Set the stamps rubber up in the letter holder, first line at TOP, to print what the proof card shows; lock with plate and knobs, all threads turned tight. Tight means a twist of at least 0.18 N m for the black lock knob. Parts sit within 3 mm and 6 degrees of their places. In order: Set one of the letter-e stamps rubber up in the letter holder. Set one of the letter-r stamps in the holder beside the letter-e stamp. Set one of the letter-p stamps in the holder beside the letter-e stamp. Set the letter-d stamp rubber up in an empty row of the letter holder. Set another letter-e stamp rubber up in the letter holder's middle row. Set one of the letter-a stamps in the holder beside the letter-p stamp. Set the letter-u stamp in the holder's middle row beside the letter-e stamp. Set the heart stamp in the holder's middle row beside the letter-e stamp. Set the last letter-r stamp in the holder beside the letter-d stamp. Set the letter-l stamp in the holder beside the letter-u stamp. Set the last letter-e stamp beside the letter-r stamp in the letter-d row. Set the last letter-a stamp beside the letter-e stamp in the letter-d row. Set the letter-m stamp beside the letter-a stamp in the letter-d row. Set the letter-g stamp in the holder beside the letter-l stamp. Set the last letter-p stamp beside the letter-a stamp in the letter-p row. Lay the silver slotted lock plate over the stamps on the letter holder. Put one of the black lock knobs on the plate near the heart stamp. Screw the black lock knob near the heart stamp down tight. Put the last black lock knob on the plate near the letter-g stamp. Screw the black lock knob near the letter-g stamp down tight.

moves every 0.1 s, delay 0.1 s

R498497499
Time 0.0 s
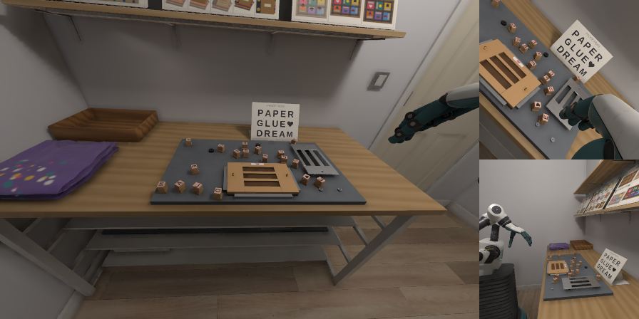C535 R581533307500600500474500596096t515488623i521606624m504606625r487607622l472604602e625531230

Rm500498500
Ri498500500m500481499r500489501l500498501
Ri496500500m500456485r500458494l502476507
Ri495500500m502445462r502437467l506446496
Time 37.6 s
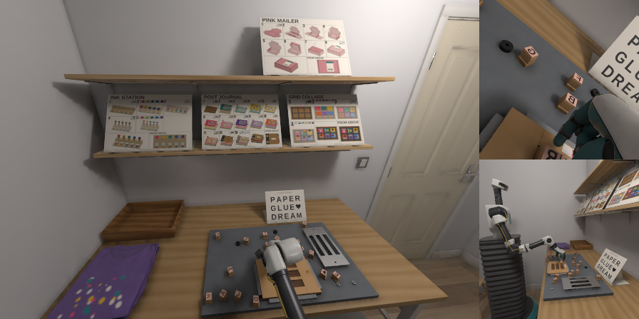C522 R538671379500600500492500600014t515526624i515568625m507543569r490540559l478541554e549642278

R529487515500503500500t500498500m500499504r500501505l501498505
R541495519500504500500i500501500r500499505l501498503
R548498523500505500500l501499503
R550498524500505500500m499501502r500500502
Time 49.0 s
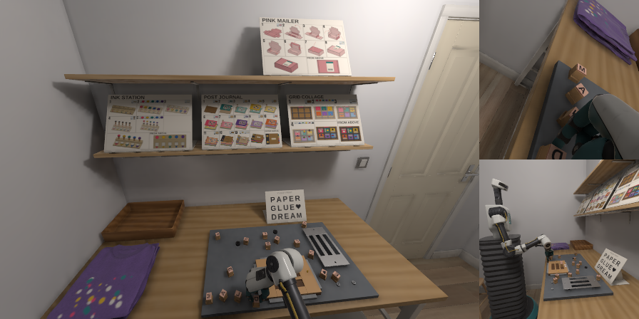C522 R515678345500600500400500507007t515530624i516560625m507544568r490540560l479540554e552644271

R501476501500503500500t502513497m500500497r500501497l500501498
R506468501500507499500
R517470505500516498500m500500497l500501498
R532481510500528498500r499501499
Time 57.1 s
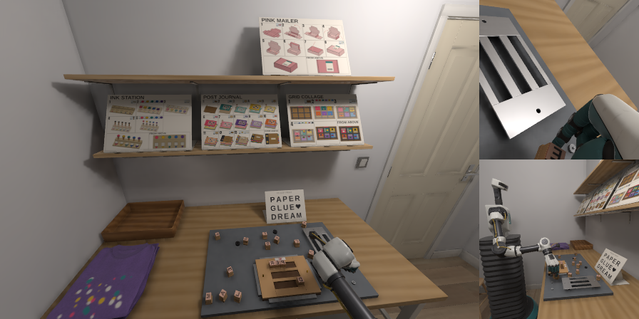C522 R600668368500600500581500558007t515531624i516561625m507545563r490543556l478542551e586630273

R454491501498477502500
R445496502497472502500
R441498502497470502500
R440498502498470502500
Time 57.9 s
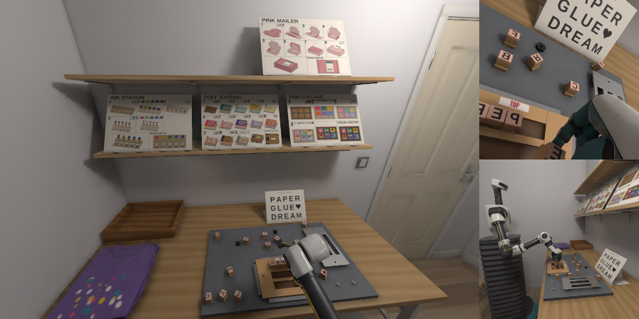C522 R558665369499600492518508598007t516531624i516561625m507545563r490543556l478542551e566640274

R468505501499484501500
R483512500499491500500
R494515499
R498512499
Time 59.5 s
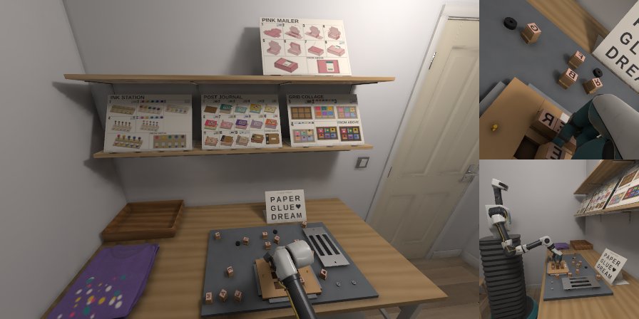C522 R543675370500600493491507599007t516531624i516561625m507545563r490543556l478542551e556643272

R499502496506500500500
R499502497505500500500
hold
hold
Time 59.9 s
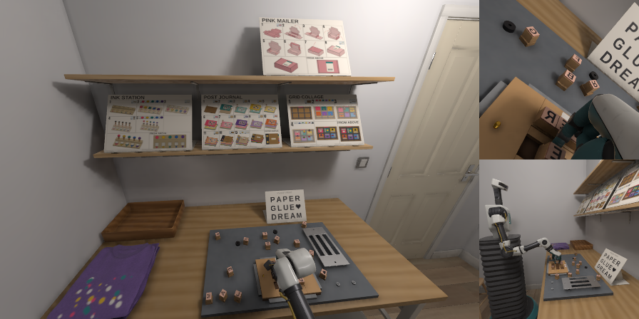C522 R543676370500600500491500600007t516531624i516561625m507545563r490543556l478542551e556644268

hold
hold
hold
R500499499
hold
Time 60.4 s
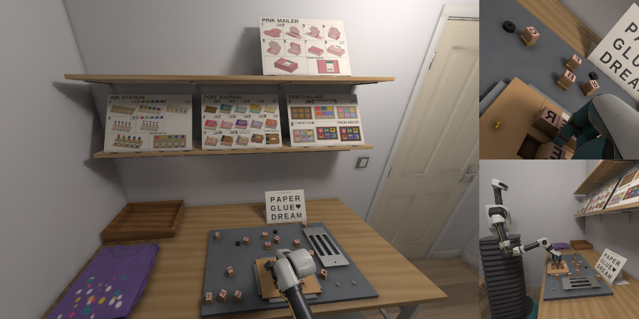C522 R543676369500600500491500600007t516531624i516561625m507545563r490543556l478542551e556644268

hold
R499499499
hold
Rt502509498i501490497
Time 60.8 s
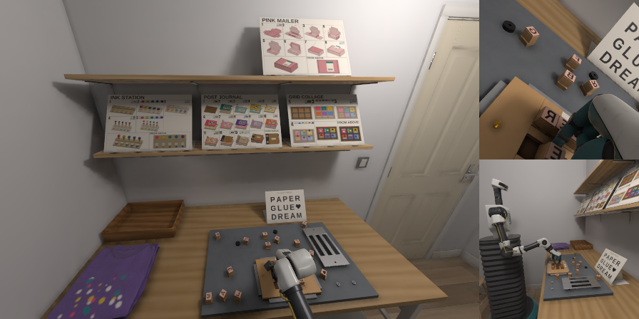C522 R543676369500600500491500600007t516531624i516561625m507545563r490543556l478542551e556644268

Rt500503499i500497499
R499499500t500499500i500501500
Rt500497500i500503500
Rt500497500i500503500
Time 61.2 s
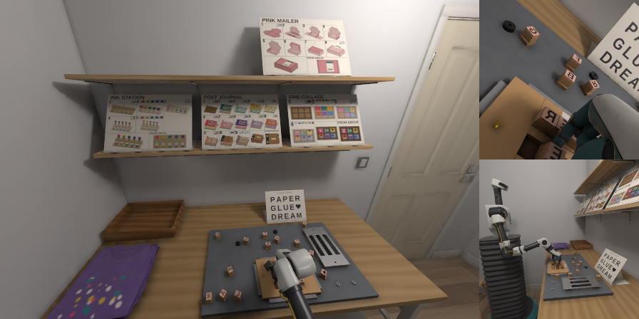C522 R543676370500600500491500600010t516529624i516563625m507545563r490543556l478542551e556644268

R499498500
R499496500t500501500
R499490500t500501500i500502500
R498483499500499501500t500498500i500504500m500499502r500499502l500499501
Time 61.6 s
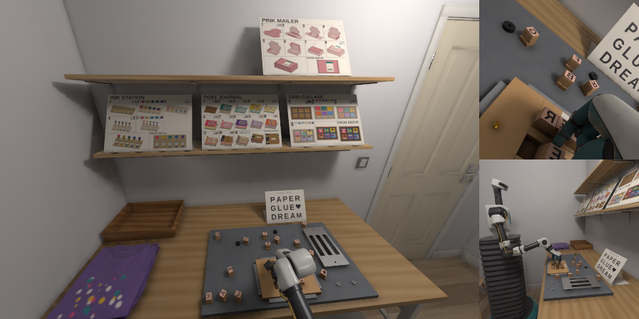C522 R543675370500600500491500600012t516528624i516565625m507545563r490543556l478542551e556644268

R490481496500495502500m500499506r500498504l500499504
R479483493499490504500t499497500i499503500r500496505l500499503
R464490489498482507500m500500506r500498506l501499505
R452496486497476510500m500500506r500500504l501500503
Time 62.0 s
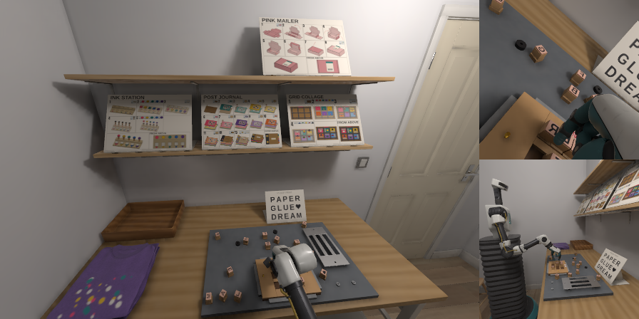C522 R535669367494600498476501597016t515526624i515569625m507544569r490540561l478540555e555644269

R445499485496473511500t500499501m500500502r500501503l500500503
R443499484495471511500m500500502r500500502l500500502
R443499484493471511500m500500502r500500502
R442499484492471511500r500500502
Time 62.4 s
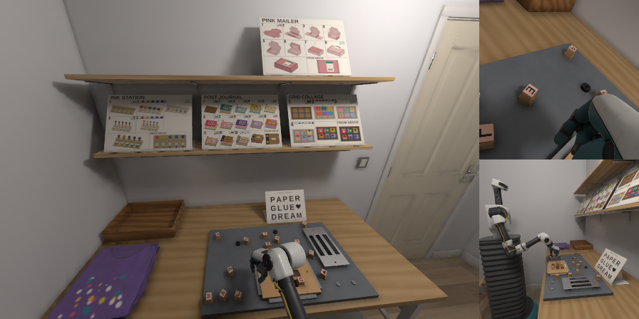C522 R514669360483598488443500582017t515525625i515569625m507543572r490540564l478540558e549644271

R443499485491472509500l501500501
R447499486491474508500
R460499490493480506500l500499501
R475499493496488503500l500499501
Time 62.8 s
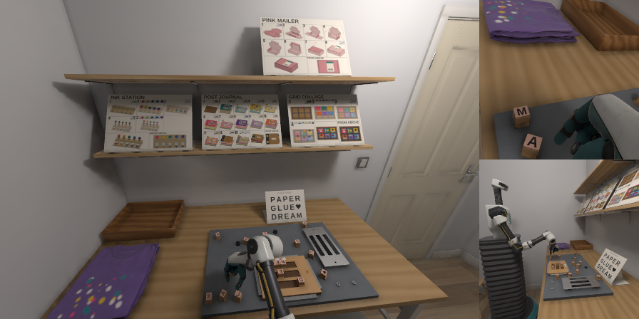C522 R490669353480592466414500551017t515525625i515569625m507543574r490540566l479540559e533639282

R489498496498495501500
hold
hold
hold
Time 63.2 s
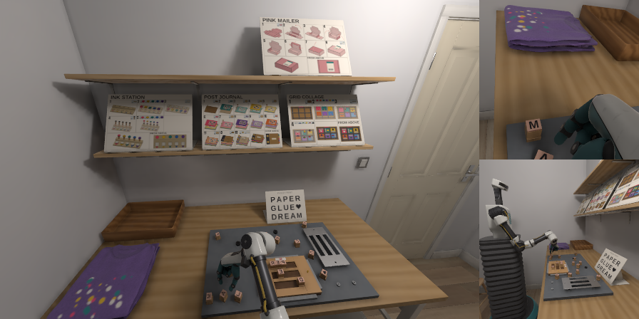C522 R487669352481591464412500547017t515525625i515569625m507543574r490540566l479539560e530638283

R496508499500499500500
R493517498
R493520497
R495519495t500506500i500495500
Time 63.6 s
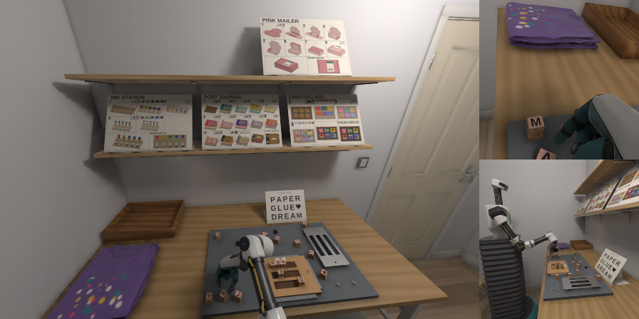C522 R485675352481591463411500546017t515525625i515569625m507543574r490540566l479539560e529638282

R496513496501500500500
R497507496t500506500i500495500
R499502498t500505500i500495500
Rt500505500i501495500
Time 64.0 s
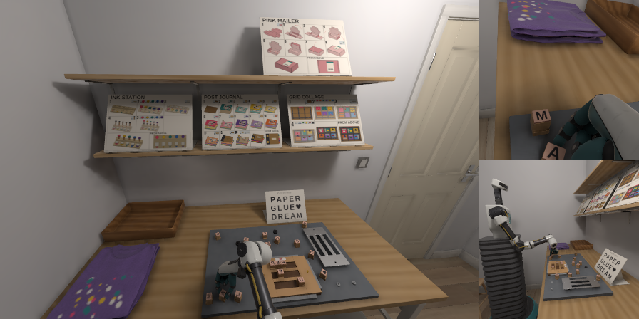C522 R484679351481591464411500546008t515531625i515564626m507543574r490540566l479539560e529639281

Rt500502499i500498499
Rt500506498i501494498m500500499r500500499l500500499
Rt501511496i502489496m500500497r500500497l501500497
Rt501514495i502487496
Rt501513496m500500497r500500497l501501497
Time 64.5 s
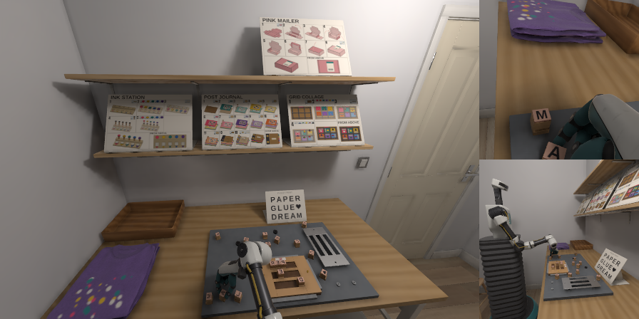C522 R484679351481591464411500546006t515532624i516563625m507543572r490540564l479539558e529639281

R499497499m500500497r500500497l501500497
R499495499m500500497
R499488499m500500497r500500497l500500498
R500481499500501500500
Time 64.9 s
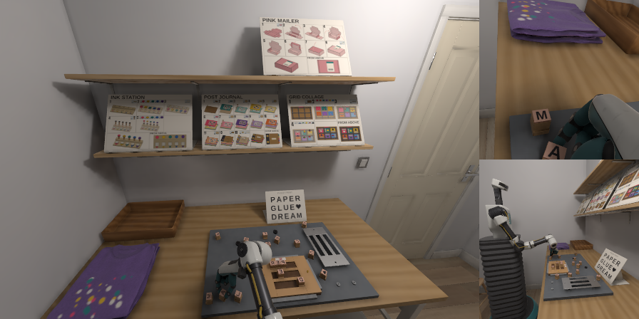C522 R484678351481591464411500546005t515533624i515563625m507544568r491540561l480539555e529639281

R504472501500502500500m500500497r499500497l500500498
R511467503499505499500
R526474509499510499500m500500497r500501498l500501498
R541486515499516499500
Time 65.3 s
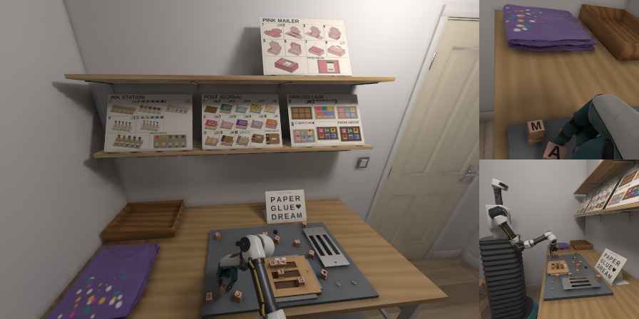C522 R488667352480591465414501551006t515533624i515563625m507544565r490540558l479539553e533639282

R552495518499520498500
R555498519498522498500m500501499r499501499l500501499
R556498520498522499500
R556498521499522499500
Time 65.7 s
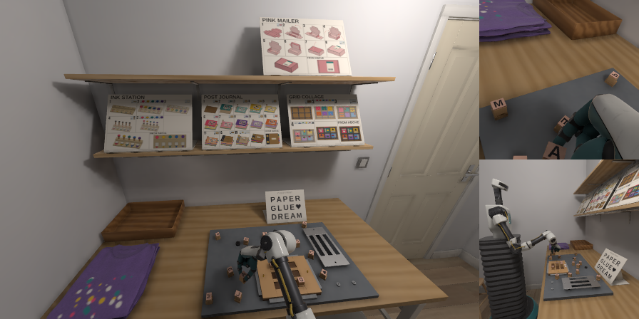C522 R510665361472591470433504574006t515533624i515563625m507544563r490541557l478541551e555639282

R557499521499523498500r500502499l500501500
R556499521498523498500
R556499520498522499500
R555498520498522499500
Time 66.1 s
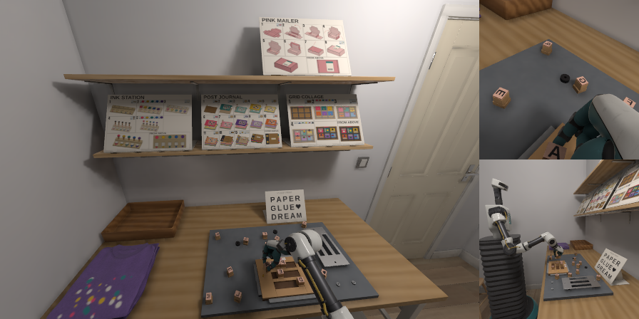C522 R534665371465591478462508592006t515533624i515563625m507545563r490543556l478542551e574633282

R550499518499520499500
R540502514499516499500
R524509508499511499500
R511514504
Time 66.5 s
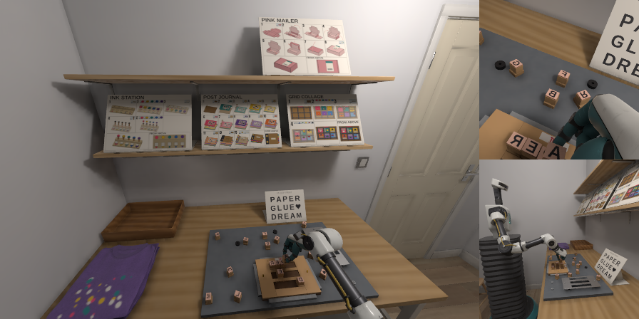C522 R554666379461591486488510599006t515533624i515563625m507545563r490543556l478542551e582629282

R503515501500502500500
R500511500
R499506499
hold
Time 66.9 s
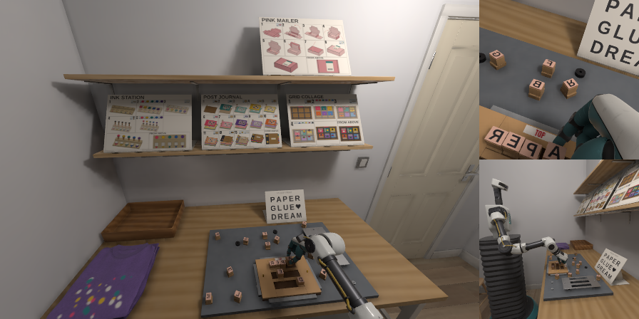C522 R556672380460591487491511599006t515533624i515563625m507545563r490543556l478542551e581630281

hold
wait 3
R499498499
R499497499
hold
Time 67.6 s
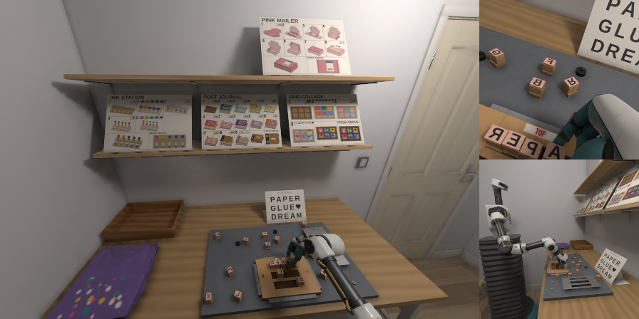C522 R556672380460591487491510599006t515533624i515563625m507545563r490543556l478542551e581630281

R499498499
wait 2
R497500499
R496502499
R496503500
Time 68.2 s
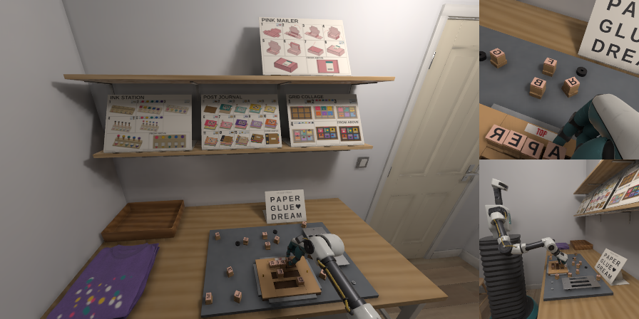C522 R555673380460591487491510599006t515533624i515563625m507545563r490543556l478542551e581630281

R497503501
R498503502
R499502501502500500500
R500502498505500500500
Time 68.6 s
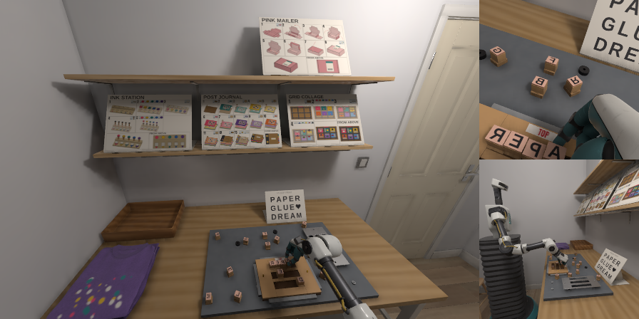C522 R554675381460591488491509599006t515533624i515563625m507545563r490543556l478542551e579631282

R500502496506500500500
R499502496506500500500
R499502496505500500500
hold
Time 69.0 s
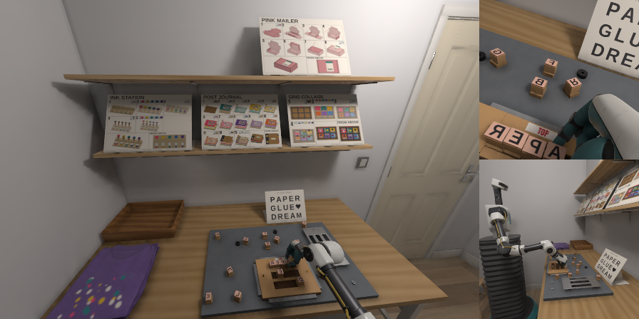C522 R554676380460592496491501600006t515533624i515563625m507545563r490543556l478542551e580632277

hold
hold
R499498500t501507498i501493498
R499498501t500501500i500499500
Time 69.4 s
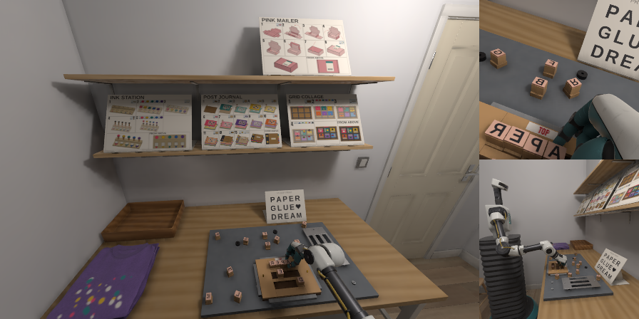C522 R555676380460592496491501600006t515533624i515563625m507545563r490543556l478542551e581632277

Rt500498500i500502500
Rt500496500i500504500
hold
R499496500t500498500i500502500
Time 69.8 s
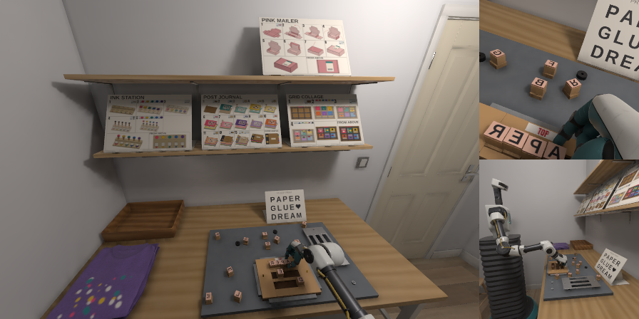C522 R554676380460591496491501600011t515529624i515566625m507545563r490543556l478542551e580632277

R499489500t500498500m500499505r500498503l501498502
R500482499500502500500t500496500i500502500m499500506r500499503l500499503
R504481500500509500500m499500506r500498506l501498506
R509484502500519500500m500500502r500499503l500499503
